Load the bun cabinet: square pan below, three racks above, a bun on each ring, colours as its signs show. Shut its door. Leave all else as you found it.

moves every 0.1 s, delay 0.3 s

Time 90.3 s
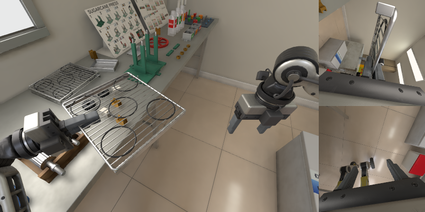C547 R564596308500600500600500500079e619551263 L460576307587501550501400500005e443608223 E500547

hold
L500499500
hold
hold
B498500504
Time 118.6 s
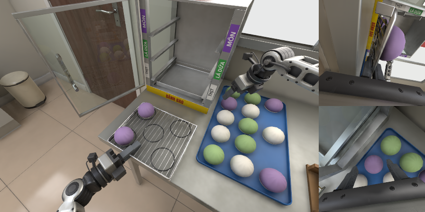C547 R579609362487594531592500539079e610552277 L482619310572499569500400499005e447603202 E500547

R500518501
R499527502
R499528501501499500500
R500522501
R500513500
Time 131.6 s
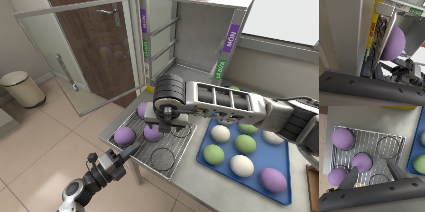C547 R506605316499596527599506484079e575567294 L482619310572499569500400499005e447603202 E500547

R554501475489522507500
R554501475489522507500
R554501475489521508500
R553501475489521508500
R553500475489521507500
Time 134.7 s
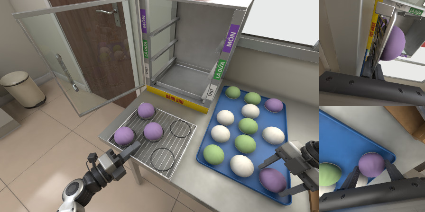C547 R584623281467594490527500404068e629532232 L482619310572499569500400499005e447603202 E500547

R500504500500500500497
hold
hold
R500502500500501500495
hold
hold
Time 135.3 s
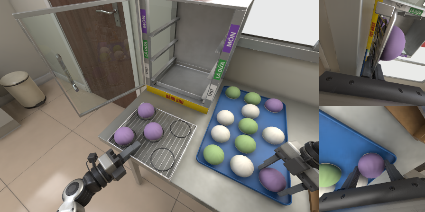C547 R584623281467594490527500404066e629532232 L482619310572499569500400499005e447603202 E500547

hold
hold
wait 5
R501494499501500500500
R500485500
R495472501501498501500
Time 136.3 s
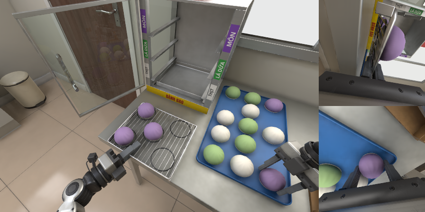C547 R584623281467594491527500404062e629532232 L482619310572499569500400499005e447603202 E500547

R488464502500496501500
R475465504500493500500
R461471506500490500500
R452480507500487500500
R447488508500486500500e493554540
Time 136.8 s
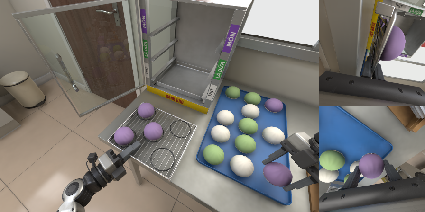C547 R580611282467594490531501405062e629527230 L482619310572499569500400499005e447603202 E500547

R444494509500485500500e483558552
R442497510500484500500e473553559
R442499510500484500500e463547559
R442500509500485501500e456538556
R442501509500485501500
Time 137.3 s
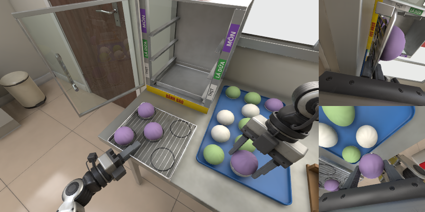C547 R552602286471594482554501416062e626549247 L482619310572499569500400499005e447602202 E500547

R443500509500484500500
R443501509500484500500
R444503509500485500500
R453508507500488501500
R464512506501491501500
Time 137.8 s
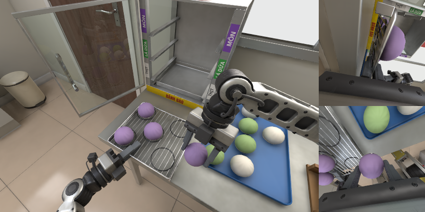C547 R521602292478594474577500436062e601568277 L482619310572499569500400499005e447603202 E500547

R479513504501494501500
R491512502
R497507500
hold
R500500500
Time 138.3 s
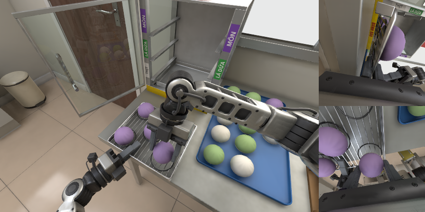C547 R502608295483594471587500451062e578572290 L482619310572499569500400499005e447603202 E500547

R501500500500500500500
hold
R500503500
R500507500
R500513500
R500516500
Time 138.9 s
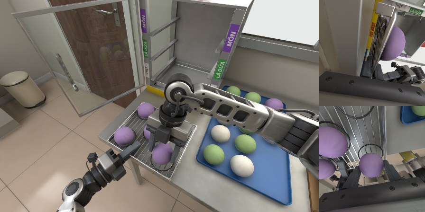C547 R501609295483594471587501451062e578573289 L482619310572499569500400499005e447603202 E500547

R501514500
R501509500499500499517
R500505501
R500502500500500500500
hold
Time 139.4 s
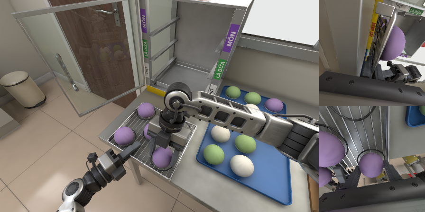C547 R501616295483594470587500451062e578575288 L482619310572499569500400499005e447603202 E500547

hold
hold
R500491500
R502481501
R511474505502498500500
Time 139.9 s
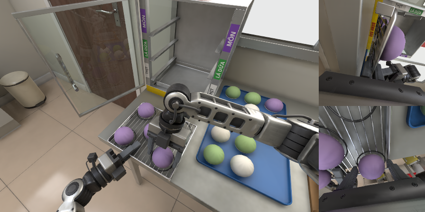C547 R501617295483594470587500451079e578576288 L482619310572499569500400499005e447603202 E500547

R522474511505497499500
R536481518507495499500
R547492524508493498500
R553498527510493498500
R554500527510492498500
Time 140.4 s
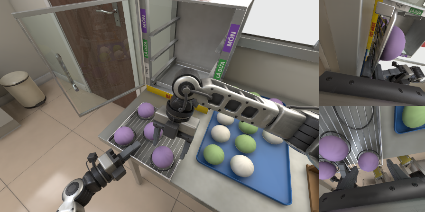C547 R508606299485596475589502454079e581571289 L482619310572499569500400499005e447603202 E500547

R554500527510492498500
R554500528510493498500
R554500528511493498500
R554500527511492498500
R554500527511492498500
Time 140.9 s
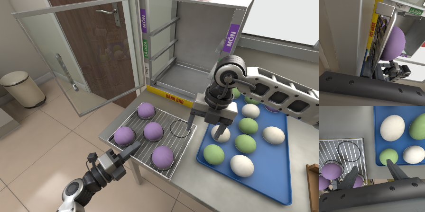C547 R537605313491599491594506467079e601562281 L482619310572499569500400499005e447603202 E500547

R554500528510493498500
R554500528510493498500
R553500527511492498500
R553499527511492497500
R553499527511493497500
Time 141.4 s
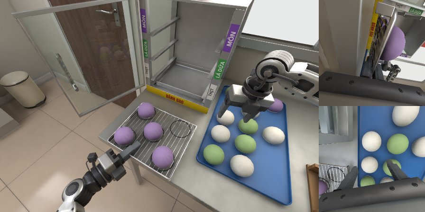C547 R567605329494599509598507482079e615555269 L482619310572499569500400499005e447603202 E500547

R553499527511493498500
R554499527510492498500
R553500528510492498500
R552502527511493498500
R550505526511493498500
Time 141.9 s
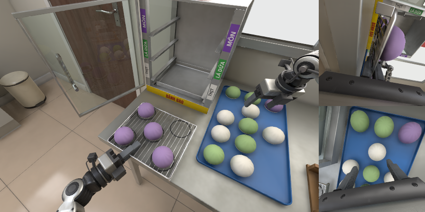C547 R597605343495596528600505498079e621551260 L482619310572499569500400499005e447603202 E500547

R546508524510493498500
R534510518507495499500
R521509512505497499500
R509505506
R502502502
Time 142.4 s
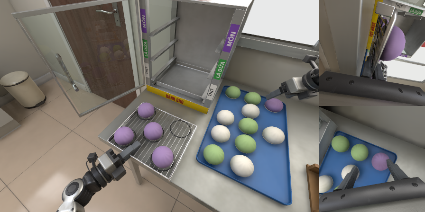C547 R624607357494590544599501512079e620552261 L482619310572499569500400499005e447603202 E500547

hold
hold
R499506500
R500513501
R500521502
R499526502
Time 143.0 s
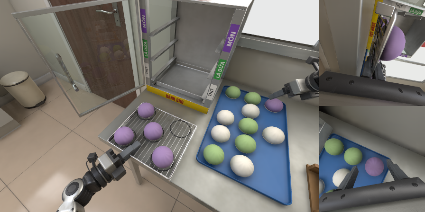C547 R628609359494588547599500514079e618554263 L482619310572499569500400499005e447603202 E500547

R499523501
R500516500
R501508500
hold
hold
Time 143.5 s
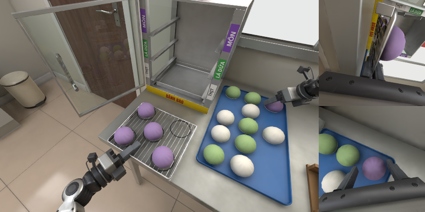C547 R628620360493588547599500514079e616558265 L482619310572499569500400499005e447603202 E500547

R500499500500500500489
hold
hold
hold
hold
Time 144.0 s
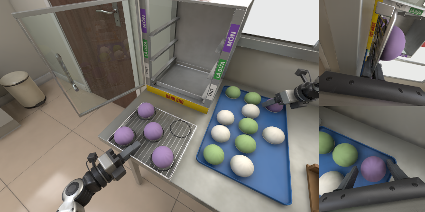C547 R628622360493588547599500514072e615559266 L482619310572499569500400499005e447603202 E500547

R500502500
R500504500500500500497
R500504500
hold
hold
R500503499500500500495
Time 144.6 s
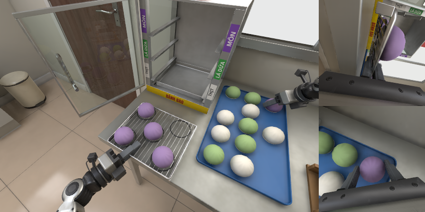C547 R628622361493588547599500514067e615559266 L482619310572499569500400499005e447603202 E500547

hold
hold
hold
hold
hold
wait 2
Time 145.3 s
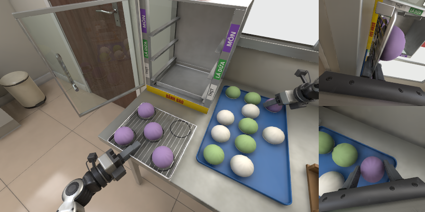C547 R628622360493588547599500514062e615559266 L482619310572499569500400499005e447603202 E500547

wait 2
R501496499499500500500
R501489498498499500500
R497476498
R491466496
R481465490
R471470485
